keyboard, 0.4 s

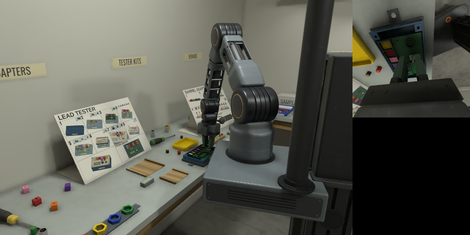R 152 471 1172, 0 100 0, 81 0 -59, 20. Base. Camera 540, 0 28 96, 100 1 0

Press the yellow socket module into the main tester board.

> a50 r16 w34 e19 x1
